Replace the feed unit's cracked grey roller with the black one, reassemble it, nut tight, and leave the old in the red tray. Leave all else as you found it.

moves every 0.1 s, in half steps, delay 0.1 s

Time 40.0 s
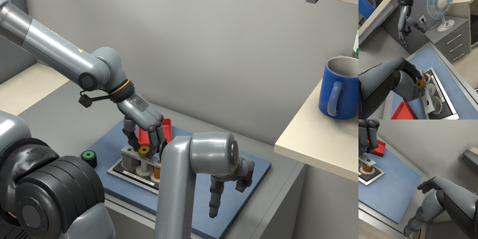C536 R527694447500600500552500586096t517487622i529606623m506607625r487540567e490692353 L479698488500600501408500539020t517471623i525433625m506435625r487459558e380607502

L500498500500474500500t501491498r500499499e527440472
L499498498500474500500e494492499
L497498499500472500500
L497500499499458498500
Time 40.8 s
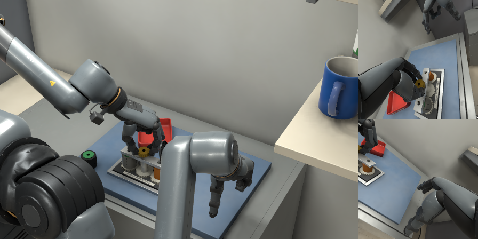C536 R527694447500600500552500586096t517487622i529606623m506607625r487540567e490691353 L479698488500600500403500476020t517471623i525433624m506435624r486458557e376613504

L503500501501384497500t501486496i499509498
R500500500 L503500501502382499500e585526477
L501498502500380500500
L501498502501382502500e590532462
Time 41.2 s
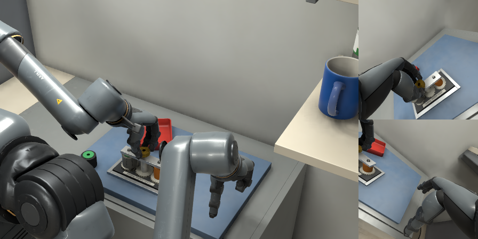C536 R527695447500600500552500586096t517487622i529606623m506607625r487540567e490691353 L480698488501600500453500412020t517471623i525434624m506436625r486457557e389621502

L500500500501398502500
L499500498501424502500
L499498498500456500500
L500498500500482500500t503486496i499507498
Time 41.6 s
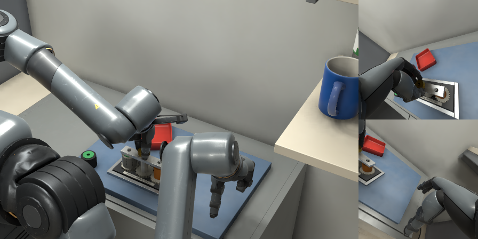C536 R527694447500600500552500586096t517487622i529606623m506607625r487540567e490691353 L480698488501600500525500403020t516471623i525434625m506435625r486457557e404628495

Lt503490497i500505498m500504498
hold
hold
Lt502490498
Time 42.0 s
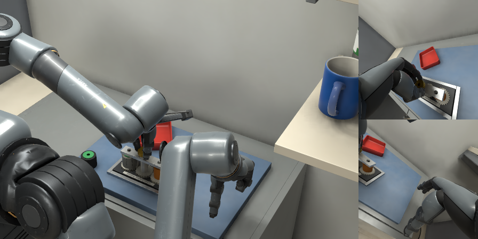C536 R527694447500600500551500586096t517487622i529606623m506607625r487540567e490691353 L480698488501600500533500406020t517471623i525433624m506435624r486457557e405629494

hold
L498496501
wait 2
L500498500500508500500t502491498i500505499m500503499
L500498500501518502500t501496499i500502500m500502500e493484504
L500496500501542502500t500501500i500499500m500499500
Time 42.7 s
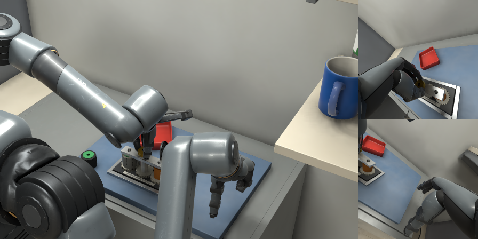C536 R527694447500600500552500586096t517487622i529606623m506607625r487540567e490691353 L480698488500600500530500405021t517471623i525433624m506435624r486457557e405629494

L501498502500568500500
L498498501500592500500t499502500i500499500m500498500e434468534
L498498501500610500500t500502500i500498500m500498500
L496500501498618501500m500498500e407470533
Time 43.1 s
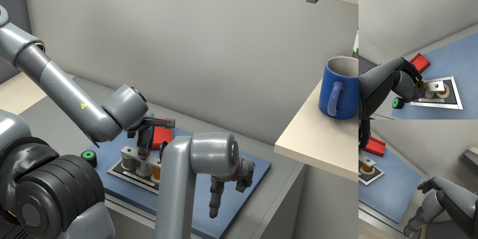C536 R527695447500600500552500586096t517487622i529606623m506607625r487540567e490691353 L480697488500600501483501401025t518474624i525432624m506434625r486457557e396623499

L494502502498620501500t499501500i500500499
L496500501499618498500i500501500e423472515
L498502501499612498500i500500501m500498500r500502504
L501498502499580498500t500501500i500499501r500503506
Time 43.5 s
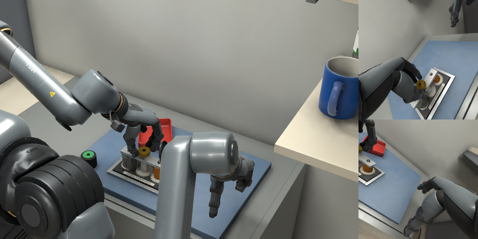C536 R527694447500600500551500586096t517487622i529606623m506607625r487540567e490691353 L480698488500600501412500452028t517476624i526431624m506432625r486457557e378617504

L501498502497548499500i500499500r500502506
L500500500498534501500r500501505
L500500500500530500500i500499500r500500504e518462488
L501498502500530500500
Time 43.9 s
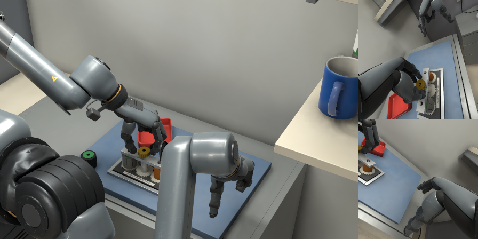C536 R527694447500600500552500586096t517487622i529606623m506607625r487540567e490691353 L480698488500600501400500496030t517477624i526430625m506430625r487460563e376609503

L501498502500532500500r500500502
L501498504500530500500e534452475
L501498504502532499500
L500500500500536500500
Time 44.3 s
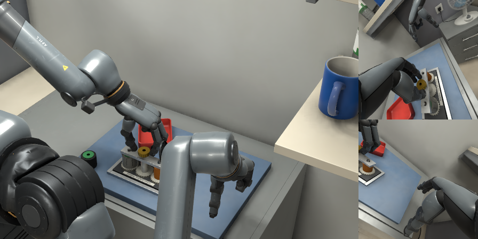C536 R527694447500600500552500586096t517487622i529606623m506607625r487540567e490691353 L480698489500600500402500520030t517477624i526430625m506430625r487460566e382599499

L497502499499540503500
L496502501501542502500e487568521
L500500500500542500500
L501500497500542500500
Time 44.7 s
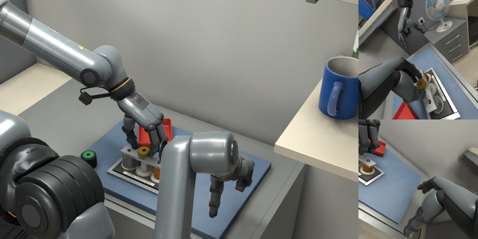C536 R527694447500600500552500586096t517487622i529606623m506607625r487540567e490691353 L479698489500600501412500547030t517477624i526430625m506430625r487460567e379611503

L500502500501566502500e523560499
L501502502501594502500
L501502502501610502500e588554473
L503500501501618502500
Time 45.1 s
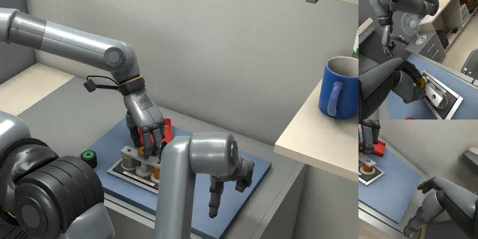C536 R527694447500600500552500586096t517487622i529606623m506607625r487540567e490691353 L479698489500600501445500584030t517477624i526429625m506430625r487460567e385625503

L503498498501620502500e618524438
L502502499503618501500
L501500502503600501500e593502431
L500500500504576502500
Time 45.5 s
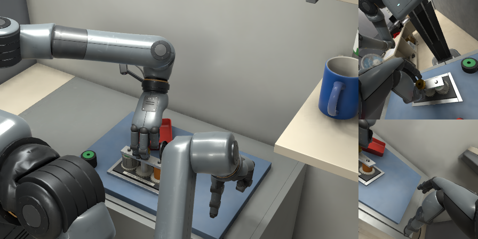C536 R527694447500600500552500586096t517487622i529606623m506607625r487540567e490691353 L480698489501600499530500595030t517477624i526429625m506430625r487460567e408631492

L501500502504546502500
L499500503
hold
L499500503503500501500
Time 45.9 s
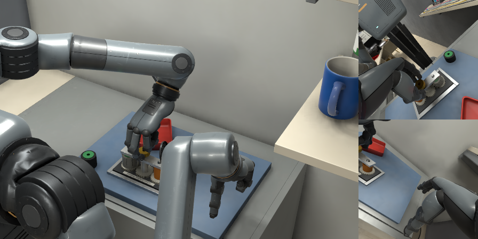C536 R527694447500600500552500586096t517487622i529606623m506607625r487540567e490691353 L480698489500600499563501578030t517477624i526429625m506430625r487460567e417631484

Lt500499500i500502500m500502500
L500500500502496499500t500493500i499507500m500501500
L500500500502488499500t500489500i499512500
L498500501500466500500t500497499i500501499m500502499
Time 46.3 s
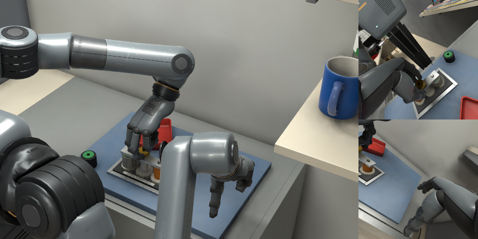C536 R527694447500600500552500586096t517487622i529606623m506607625r487540567e490691353 L480698489500600500562500578028t517475624i526431625m506430625r487460567e417631484

L501500502499438498500t501495498i500503498m500505498r500500497
L501500502499412498500t502489496i500505497m500507497e426490559
L501500502499392498500t502488496i499508498m500507498r500500497
L500498500499384498500t501488496i499510497m500508498r500500497e392478562
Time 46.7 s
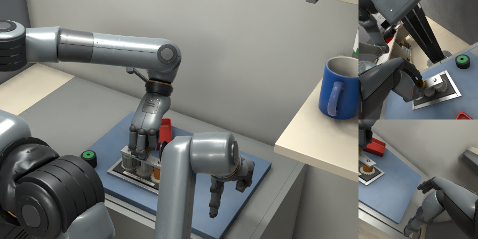C536 R527694447500600500551500586096t517487622i529606623m506607625r487540567e490691353 L480698489500600501524499597021t517470623i525432624m506432624r487460564e407630492

L500498500498380497500i499510498r500500497
L500498500498390497500t500488497m500506498r500500497e404458536
L500498500498402497500r500500497
L501498502499412498500i499508498e457426504
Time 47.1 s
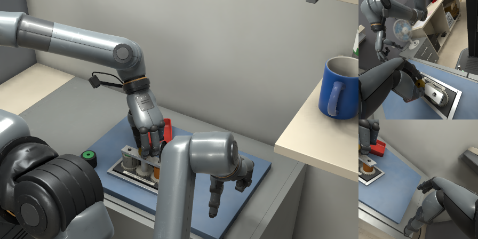C536 R527694447500600500551500586096t517487622i529606623m506607625r487540567e490691353 L479698489500600501443499582020t517470622i525433624m506434624r487460561e385624503

L501498502499438498500r500499497
L500498500499462498500
L500500500499474498500t502489497i500507498m500505499
L501498502499476498500t502492498i500505499m500503499r500499499
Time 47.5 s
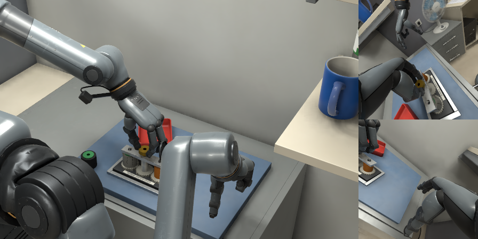C536 R527694447500600500552500586096t517487622i529606623m506607625r487540567e490691353 L479698488500600500411499546020t516470623i525433624m506434624r487459558e379611503

L501498502500476500500
L502500499502476499500m500504499r500498499e532428469
L501500494500478500500e532438469
L500502493498478501500e478526514
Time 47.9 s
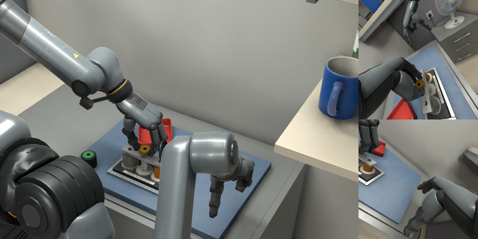C536 R527694447500600500552500586096t517487622i529606623m506607625r487540567e490691353 L480698488500600501404500529021t517471623i525433625m506433624r486458557e383600499

L500500500498474501500e445578539
L497500507499462498500t502487496i500505498m500504498e447582533
L498500504500444500500t501489497m500503498
L498500501502426499500t501489497i499507498m500505498
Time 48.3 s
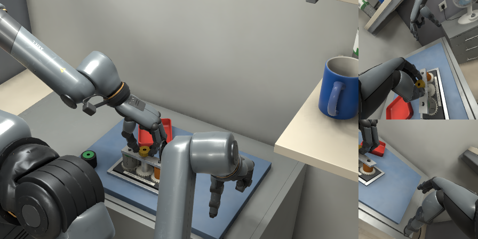C536 R527694447500600500551500586096t517487622i529606623m506607625r487540567e490691353 L480698488499600500400499508021t517470623i525433625m506434624r486457556e376609503

L501500502502412499500t501488497i499509498m500506498
L501500502499398498500m500507498
L501500502499386498500e563536489
L501500502502380499500t501487496m500506498
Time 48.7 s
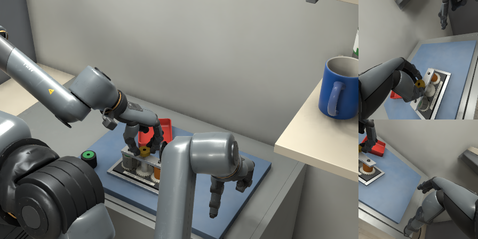C536 R527694447500600500552500586096t517487622i529606623m506607625r487540567e490691353 L480698488500600500415500447020t517470623i525433624m506434624r486457556e377623505

L502500503503380501500e597530469
L501500502501382502500
L499500503500392500500e583530459
L498498501500416500500e562508466
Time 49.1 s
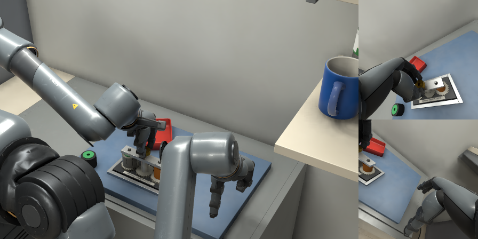C536 R527694447500600500552500586096t517487622i529606623m506607625r487540567e490691353 L480697488501600500489500401020t516471623i525434624m506434624r486457556e395630499

L498498501501448502500e544488476
L498498501501476502500
hold
hold
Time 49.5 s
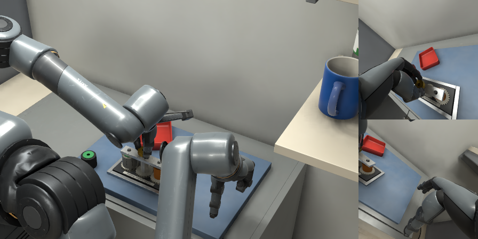C536 R527695447500600500552500586096t517487622i529606623m506607625r487540567e490692353 L480697488500600500532500405020t516471623i525434624m506434624r486457556e405630494

L498498501500500500500
L498498501500502500500t501492498i500504499m500503499
L498498501500508500500t500499500i500501500m500501500
L498498501500526500500t500501500i500499500m500499500
